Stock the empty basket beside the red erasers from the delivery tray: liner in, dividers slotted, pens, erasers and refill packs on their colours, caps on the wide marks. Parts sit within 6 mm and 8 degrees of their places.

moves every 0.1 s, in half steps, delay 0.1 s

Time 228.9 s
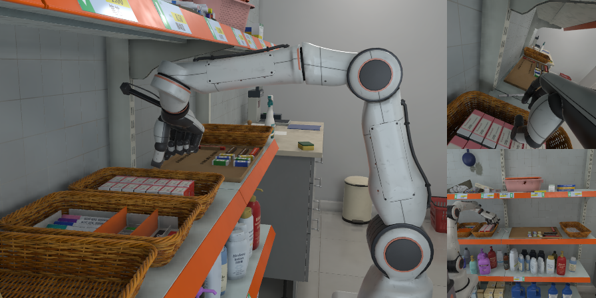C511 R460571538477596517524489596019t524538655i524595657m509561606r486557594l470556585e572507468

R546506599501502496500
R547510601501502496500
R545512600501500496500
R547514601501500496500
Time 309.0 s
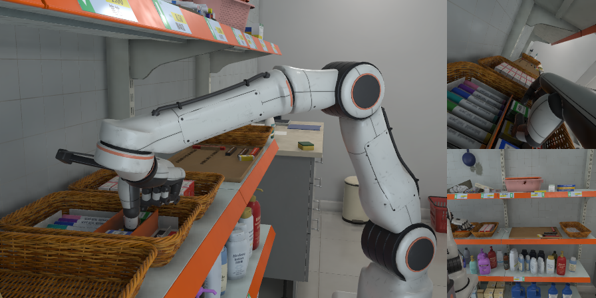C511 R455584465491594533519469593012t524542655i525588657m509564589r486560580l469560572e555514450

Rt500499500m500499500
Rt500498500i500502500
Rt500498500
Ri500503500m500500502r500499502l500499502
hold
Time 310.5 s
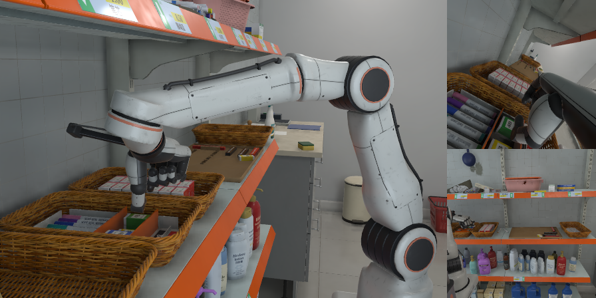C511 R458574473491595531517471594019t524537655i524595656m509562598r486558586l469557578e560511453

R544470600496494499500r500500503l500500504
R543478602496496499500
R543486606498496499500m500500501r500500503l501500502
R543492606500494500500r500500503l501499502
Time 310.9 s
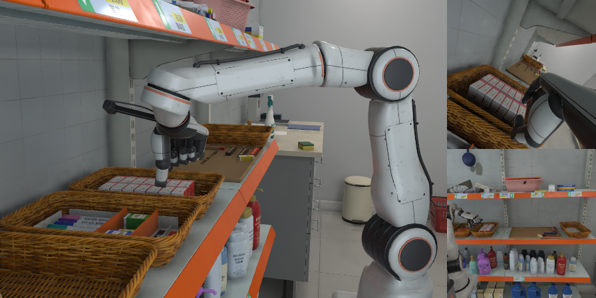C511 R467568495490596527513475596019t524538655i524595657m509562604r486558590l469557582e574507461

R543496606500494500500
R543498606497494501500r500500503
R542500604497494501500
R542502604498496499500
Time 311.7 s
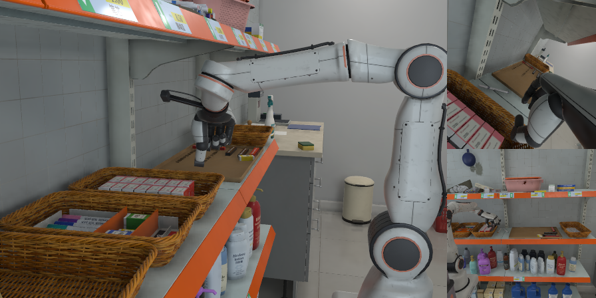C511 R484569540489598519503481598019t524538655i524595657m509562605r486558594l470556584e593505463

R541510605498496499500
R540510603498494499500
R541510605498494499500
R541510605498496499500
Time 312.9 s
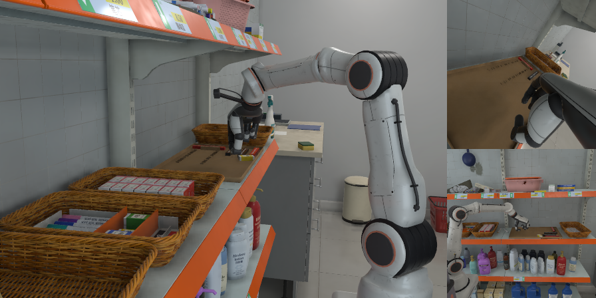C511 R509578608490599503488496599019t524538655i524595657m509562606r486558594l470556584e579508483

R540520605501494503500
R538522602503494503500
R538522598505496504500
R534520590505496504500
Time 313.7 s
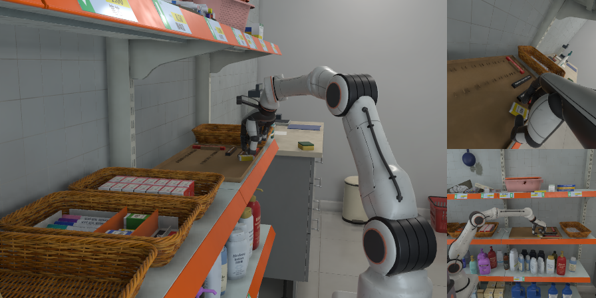C511 R522585644486599503481494598019t524538655i524595657m509562606r486558594l470556584e575521511

hold
hold
R501498498
hold
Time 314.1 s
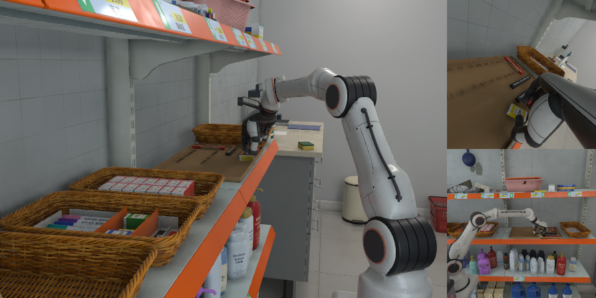C511 R522586646485599504481493598019t524538655i524595657m509562606r486558594l470556584e575522513

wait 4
R500498494
R498496493
hold
hold
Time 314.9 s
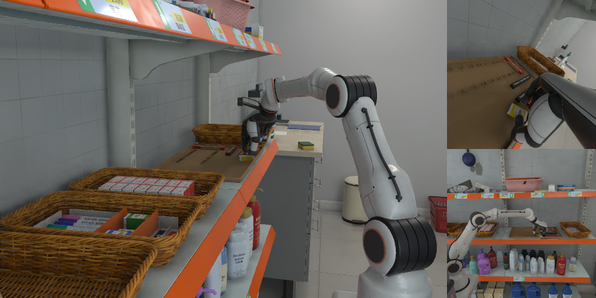C511 R522586645485599504481493598019t524538655i524595657m509562606r486558594l470556584e575521512

hold
R501502498
R501506496
R500510496
R500508496500502500500
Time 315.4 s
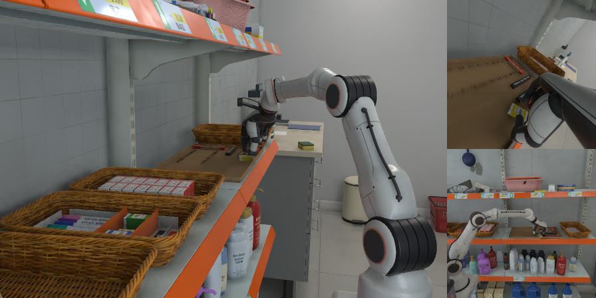C511 R522587645486599504481493598019t524538655i524595657m509562606r486558594l470556584e575521512

R500508496
R501508496
R501510498
hold
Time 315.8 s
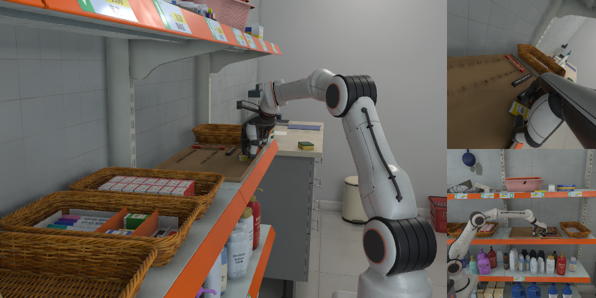C511 R522589645486599504482493598019t524538655i524595657m509562606r486558594l470556584e575521512

R501502498
hold
Rt500503500i500497500
Rt500509500i501491500
Rt500511500i501488500
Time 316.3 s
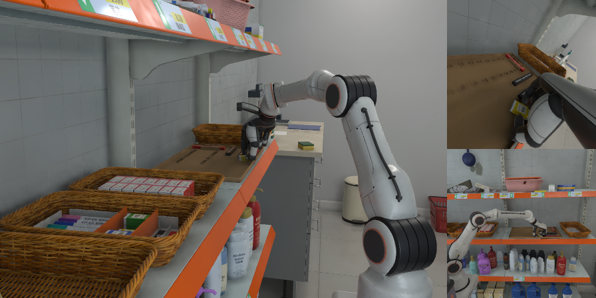C511 R522590645486599504482493598018t524539655i524594657m509562606r486558594l470556584e575521512

Rt500509500i501493500
Rt500497499i500499498
Rt501500497i501496496m500500497r499500497l501500498
Rt501503496i501493495m500499495r499500496l501501496
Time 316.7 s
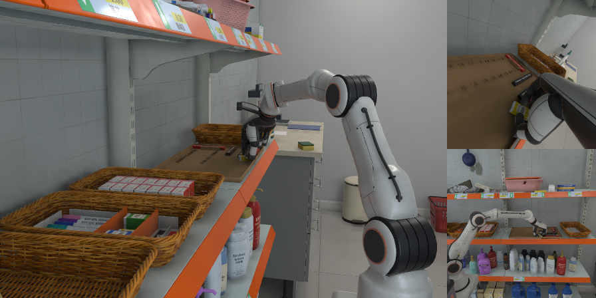C511 R522590645486599504482493598010t524544656i525589658m509562606r486558594l470556584e575521512

Ri501494498r500500496
Rt501507498i501494499m500500495r500500496l501501496
Rt501508498m500500495r500500496l501501497
Ri501493498m500500495r500501496l500501497
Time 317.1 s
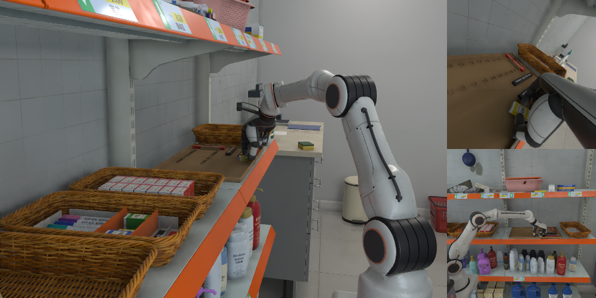C511 R522590645486599504482493598010t525542654i525587656m509561600r486558589l470557580e575521512

Rm500500496r500501496l500501497
Rm500500496r500501496l500501497
R501496498m500500496r500501496l500501497
R500480496
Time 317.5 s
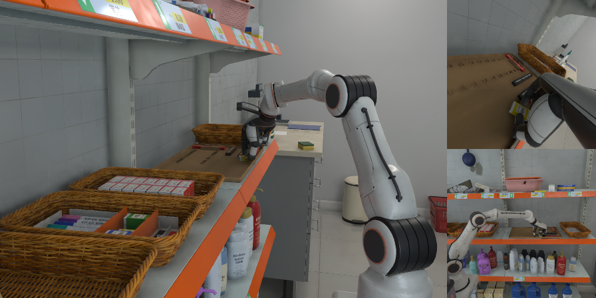C511 R522590645486599504482493598010t525543655i525587656m509561594r486558584l469558576e575521512

R495464485m500502498r499501497l500501498
R483456455498502499500
R471464425497504497500m500502498r499502498
R464470407498504495500
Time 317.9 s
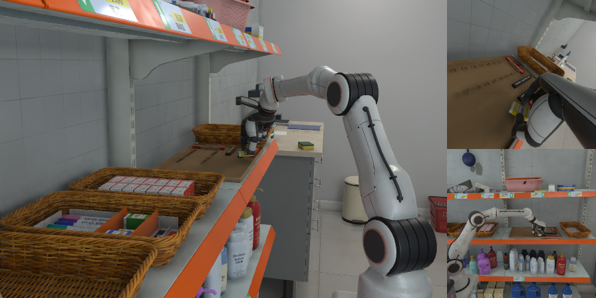C511 R520585641485599504483494598011t525543655i525587657m509563590r486559580l469560573e575519509

R460474402498504495500
R458476396
R460480397497502497500
R460482397497504497500
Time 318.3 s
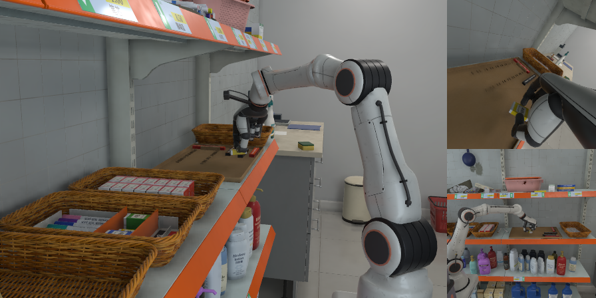C511 R512579621488599504485494599011t525543655i525587657m509564589r485561580l469560572e576511493

R460482397499504497500
R460484397501504498500
R459484395501504498500
R460486395501504498500
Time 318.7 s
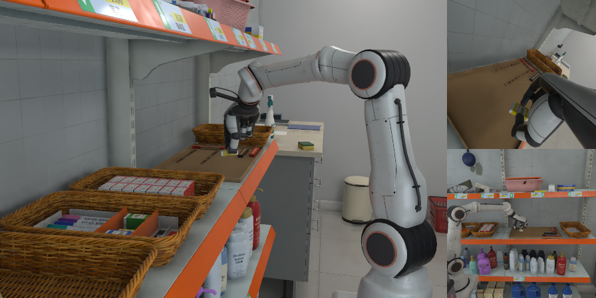C511 R503576599489599505489493599011t525543655i525587657m509564589r485561580l469560572e580507479

R460486395503504499500
R460486395504504501500
R460488395504504501500
R460488395504504501500
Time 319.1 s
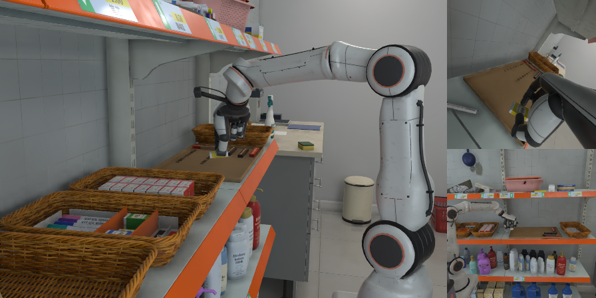C511 R495573576489599509492490599011t525543655i525587657m509564589r485561580l469560572e586505468

R460488395504504501500
R459488393504504501500
R461488393502504501500
R462490396501504503500
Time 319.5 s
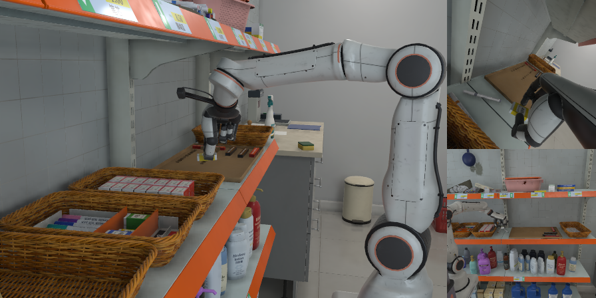C511 R486570554488598515496484599011t525543655i525587657m509564589r485561580l469560572e592505463

R463492394501504503500
R463494394501504503500
R462494396499506502500
R463496394499506502500
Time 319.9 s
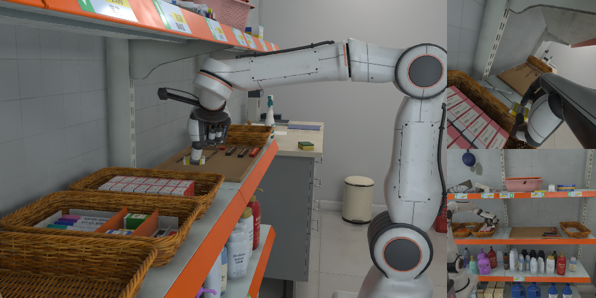C511 R478568532487597519500481598011t525543655i525587657m509564589r485561580l469560572e593505463

R464498397499504502500
R465500395497504501500
R465500395496506500500
R465502395496506500500
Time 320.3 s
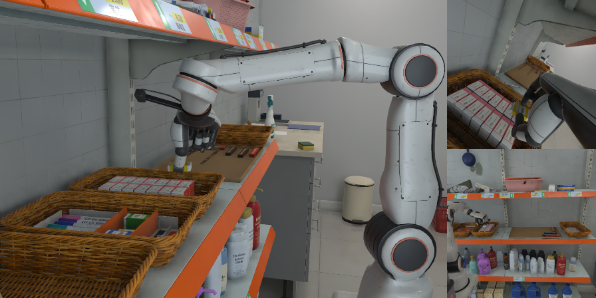C511 R471567509486597522505479598011t525543655i525587657m509564589r485561580l469560572e587505464

R465504395496506500500
R465508395491506501500
R465512395487506501500
R467518400485506501500
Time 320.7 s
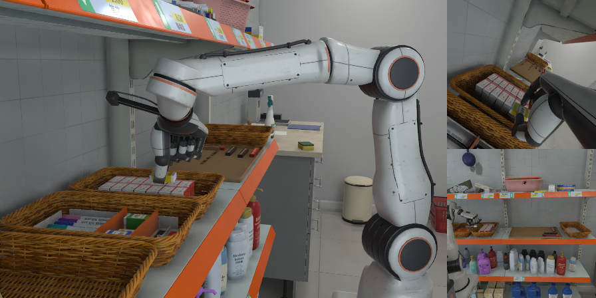C511 R463568486486597520510481598011t525543655i525587657m509564589r485561580l469560572e576506461

R468524403483506500500
R470528410481506499500
R473528419483504500500
R479522437485504501500
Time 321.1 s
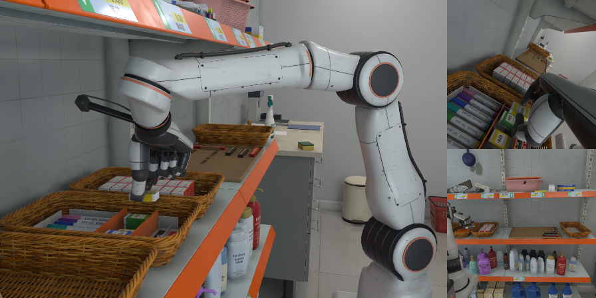C511 R457573464487599511516491598011t525543655i525587657m509564589r485561580l469560572e564510455

R485514454487502500500
R493508474
R497506486496500500500
R500502494
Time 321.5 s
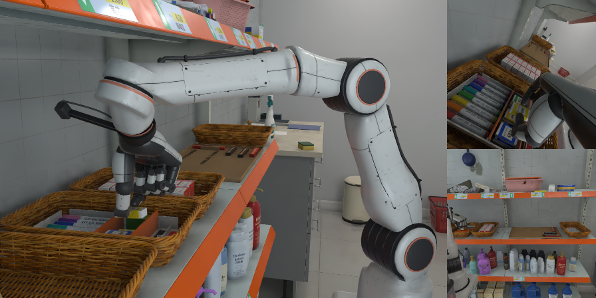C511 R453577453488599504518498598011t525543655i525587657m509564589r485561580l469560572e558512452

R501498498497500501500
hold
hold
hold
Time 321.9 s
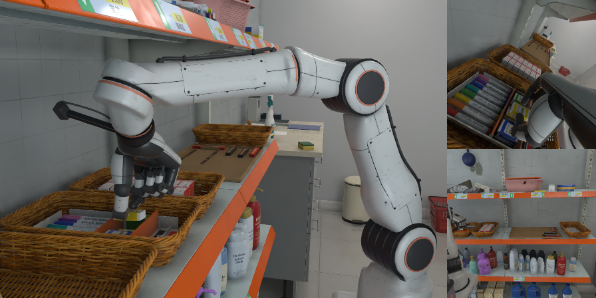C511 R453577452487599503519499598011t525543655i525587657m509564589r485561580l469560572e557512452

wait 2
R505498504
R504500506
hold
R503498503
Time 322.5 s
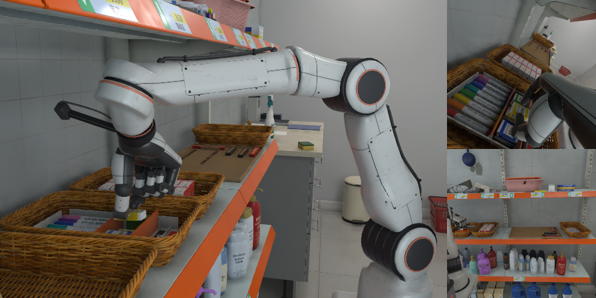C511 R453577453487599503518500598011t525543655i525587657m509564589r485561580l469560572e558512452

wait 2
R499506502500500504500
R497512501502500507500
R500518500502500507500
R503518499500500506500
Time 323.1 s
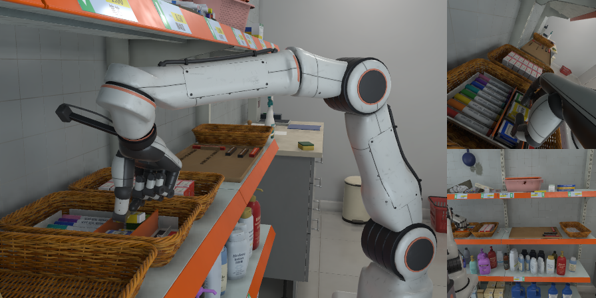C511 R452579453485599504519499598011t525543655i525587657m509564589r485561580l469560572e558512452

R504518501
R503516503
hold
R502502501t500506498i501495498
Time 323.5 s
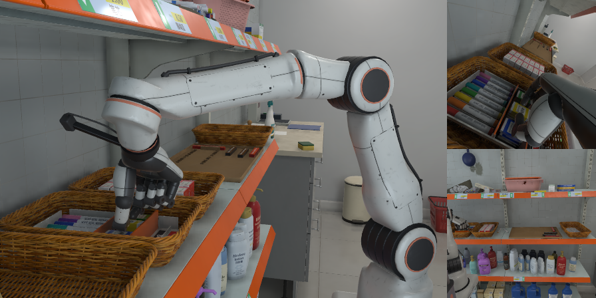C511 R452583452482598503519500598011t525543655i525587657m509564589r485561580l469560572e559511452

Rt500502499i500498499
Rt500499500i500501500
Rt500498500
Rt500497500i500502500
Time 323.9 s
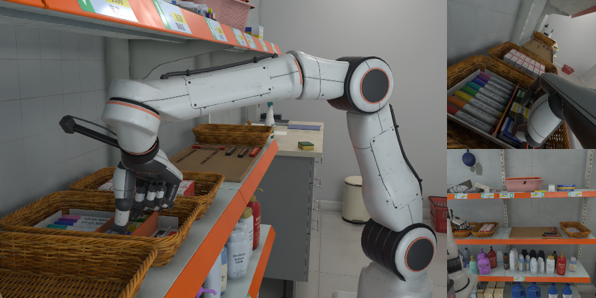C511 R452584452482598503519500598011t525543655i525587657m509564589r485561580l469560572e559512452

Rt500498500i499504500m500499504r500499502l500499502
hold
Ri500502500r500499502
Rr500500502l501499501
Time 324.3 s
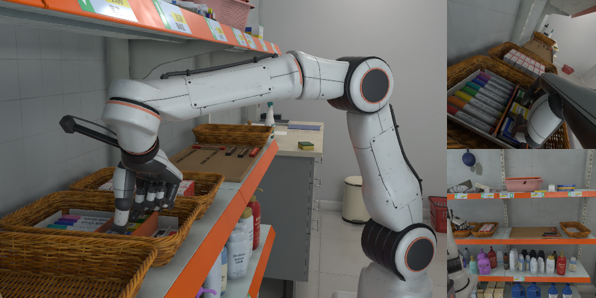C511 R452584452482598503519500598015t525540654i524591657m509563592r485560581l468559574e559511452

Rr500500501
hold
hold
R502480501
R503462503502500501500t500497501i500503500m500500501r500500501l500500501
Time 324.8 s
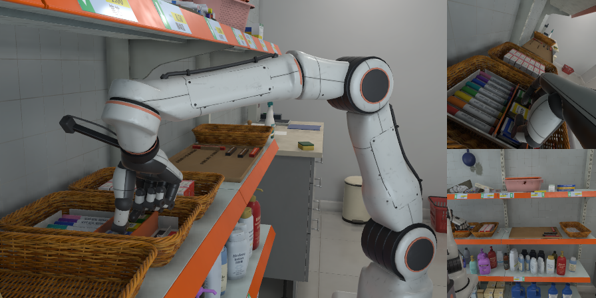C511 R452583452482598503519500598016t525540654i525591657m509563593r486559583l469558575e559511452

R509446516509500504500t499492500i499509499m500499506r500498504l500500503
R516444536519498505500t496487508i497513507m500500508r500497505l500500504
R525442559526498505500t496487516i497516518m499500508r500497505l501498507
R530446573528500506500t498486519i498515519m499500506r500498504l502497504
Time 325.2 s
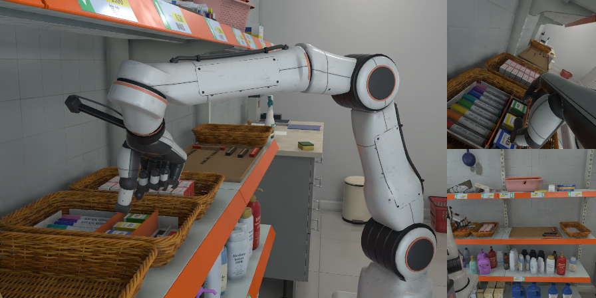C511 R454572458479597513518491598032t522530660i522603662m509562600r486557587l468558579e562510453

R532456585525500507500t502485513i500511511m500500504r500500503l501498504
R534466592519500507500t501481506i500515504r500500502
R534474598515502506500t500482501i500518501m500500501r500501502l500500502
R533478600512504507500t502482500i500519500r500501502
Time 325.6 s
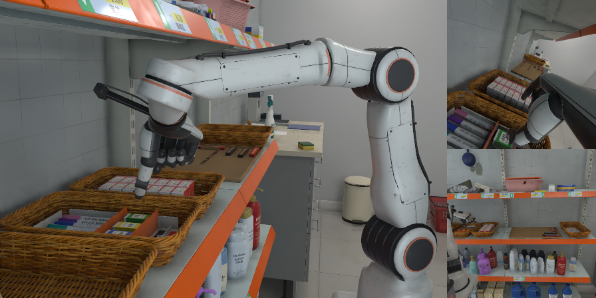C511 R460563477474593527518477596063t522508677i521624678m509562605r486556591l469555584e573507458

R535486601508502507500t501483500i500512501r500501502
R536490603506502507500t499485499i500511499
R536492603503502508500t498491498i500510498
R535494601502502507500
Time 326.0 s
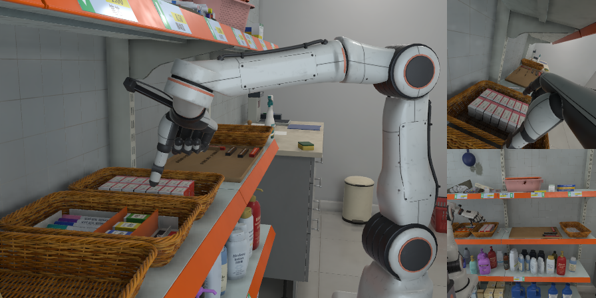C511 R466560499470590531520474595095t522486676i521643678m509562605r486557593l469555585e585505463

R537498601500504506500
R537500601500504506500
R536500603500502506500
R536500603500502506500
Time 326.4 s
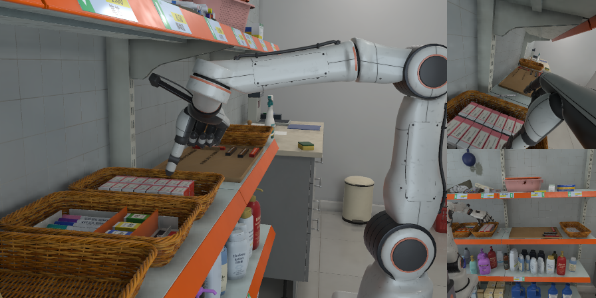C511 R473560520466589530522476595099t521485675i521649676m509562605r486557593l469555585e595505463

R536502603500502506500
R536502603498502506500
R534504598499504504500
R532504591499504502500
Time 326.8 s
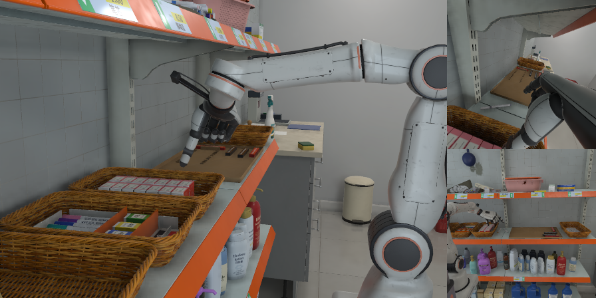C511 R480561542463589527523480595099t521484675i521649676m509562605r486557593l469555585e599506461

R525504569499502502500
R517502547499502502500
R510502523
hold
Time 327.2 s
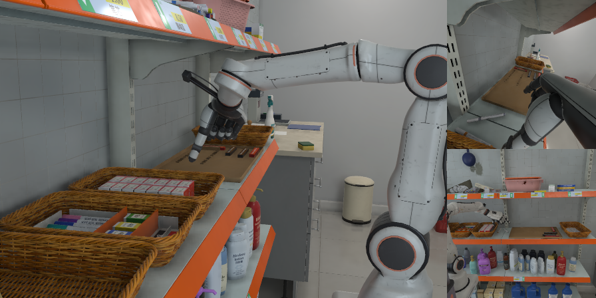C511 R484562555462589526524482595099t521484675i521649676m509562605r486557593l469555585e598506460

R502500501
hold
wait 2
R498500499
hold
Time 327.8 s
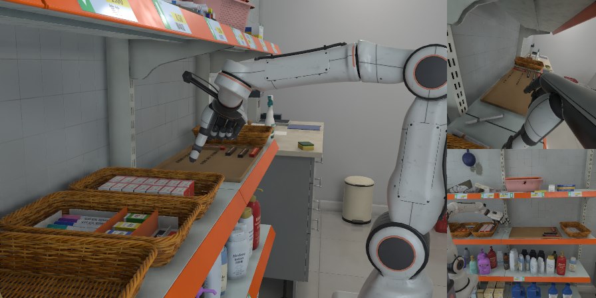C511 R484562556462589527525482595099t521484675i521649676m509562605r486557593l469555585e598506460

hold
hold
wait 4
R501500498 B500494500
B500480500
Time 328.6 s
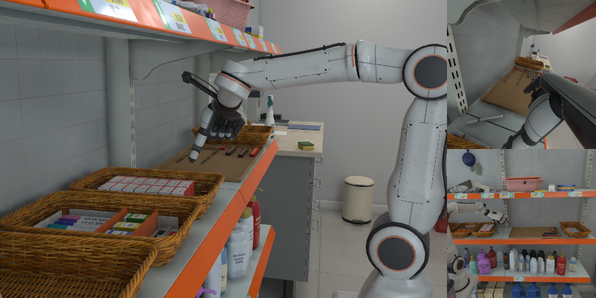C511 R484562556462589527525482595099t521484675i521649676m509562605r486557593l469555585e597506460

B500465500
B500457500
R502500505 B500459500
B500470500
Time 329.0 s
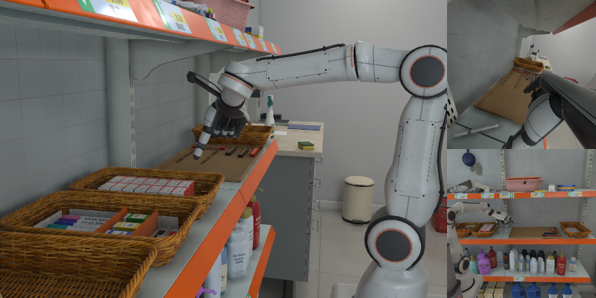C511 R487562568462589527525482595100t521484675i521649676m509562605r486557593l469555585e600505473

B500487500
hold
hold
R502500501500500500500 B500499500
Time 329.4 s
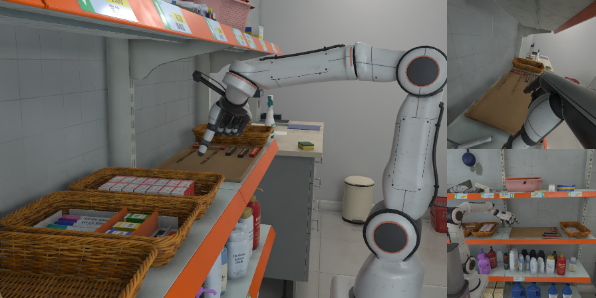C511 R489562576462589526525482595100t521484675i521649676m509562605r486557593l469555585e602506480

hold
hold
hold
hold
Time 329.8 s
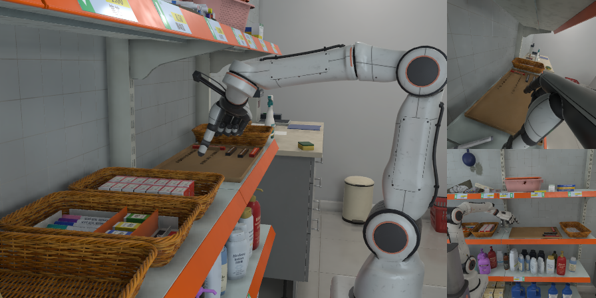C511 R489562576462589526525482595100t521484675i521649676m509562605r486557593l469555585e602506480

R507502520498500499500
R514506544497500497500
R521510568494500493500
R528512583492502493500
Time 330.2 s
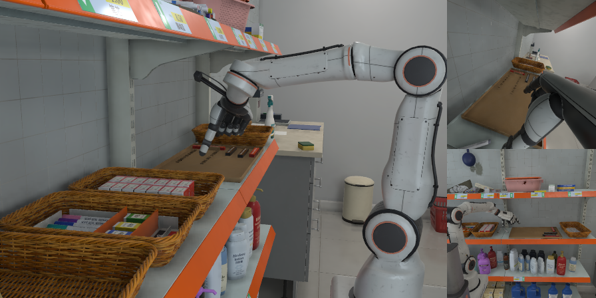C511 R490563580463589525524483596100t521484675i521649676m509562605r486557593l469555585e601505481

R532514596491502495500
R534516598493502495500
R535516599496502494500
R535516599496502494500
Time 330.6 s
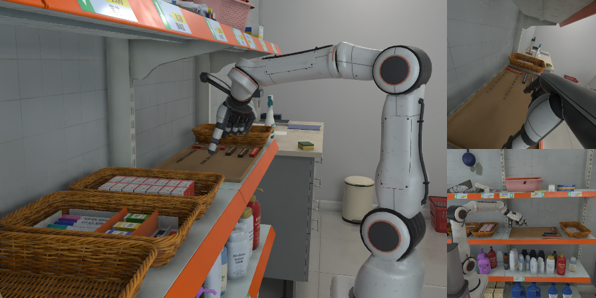C511 R497566600468593519524489596100t521484675i521649676m509562605r486557593l469555585e592505487

R535516601494502493500
R535516601494500493500
R535516599496500494500
R535516599498502495500
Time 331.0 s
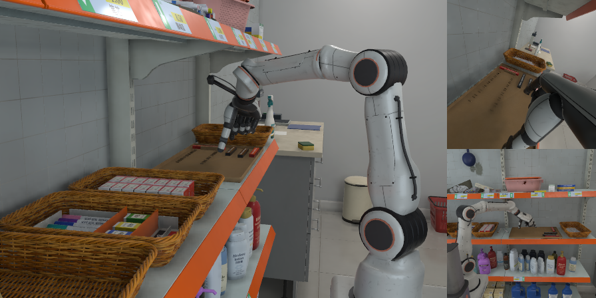C511 R504570621472595513524493597100t521484675i521649676m509562605r486557593l469555585e584507499

R535516599497502497500
R535516599497500497500
R535518599498500495500
R534518598498500495500
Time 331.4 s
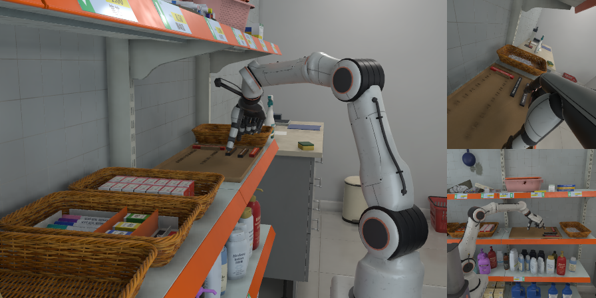C511 R511574643476597509523497597100t521484675i521649676m509562605r486557593l469555585e577513514

R533518589499500497500
R531518582499500497500
R524514562
R515510544503500499500
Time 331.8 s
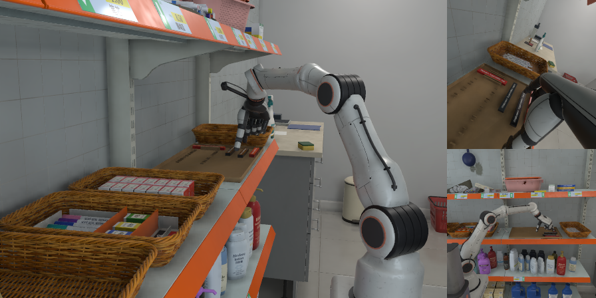C511 R518579663479598505523500597100t521484675i521649676m509562605r486557593l469555585e573523532

R510504525
R506502513503500499500
R502498505
hold
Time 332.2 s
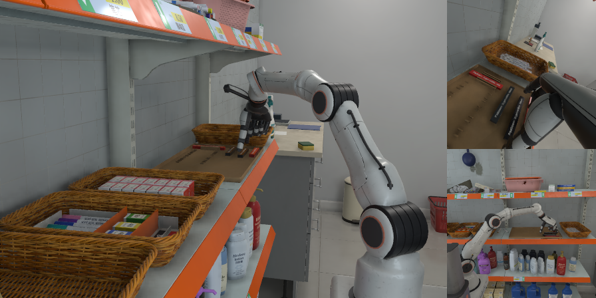C511 R521581670480598505522499598100t521484675i521649676m509562605r486557593l469555585e572527538

hold
hold
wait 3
R502496494
hold
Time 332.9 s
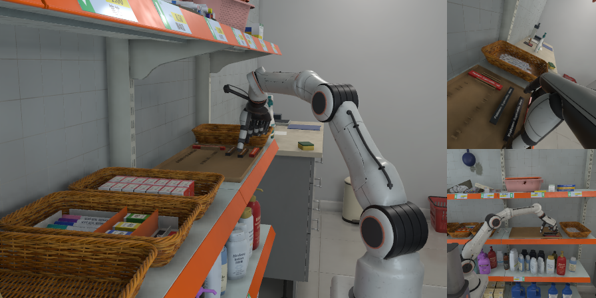C511 R521581670480598506522499597100t521484675i521649676m509562605r486557593l469555585e572527538

hold
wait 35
R501500498
R501504498
R503508499
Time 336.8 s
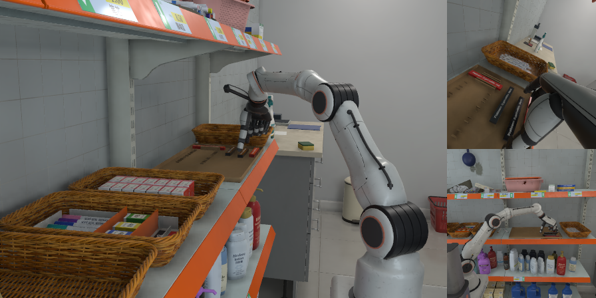C511 R521581670480598506522499597100t521484675i521649676m509562605r486557593l469555585e572527538

R503508497
R503508497
R501508498
R501510498
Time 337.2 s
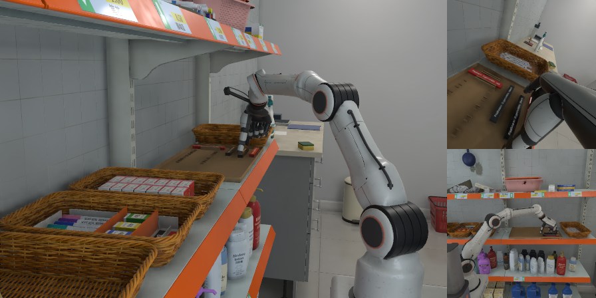C511 R521583670480598506522499597100t521484675i521649676m509562605r486557593l469555585e573527537

R501510498
R501508498
R501508496
R501508496
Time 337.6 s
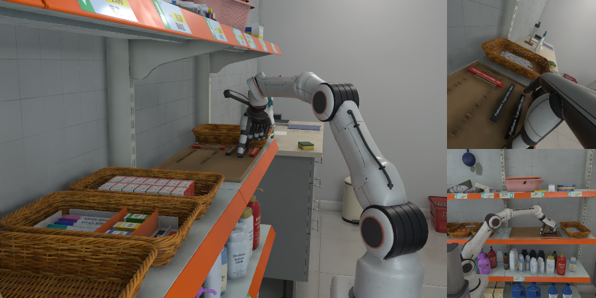C511 R521586670480598506522499597100t521484675i521649676m509562605r486557593l469555585e573527538

hold
R503500499
Rt500510502i500497501
R501498498t500511502i500492502
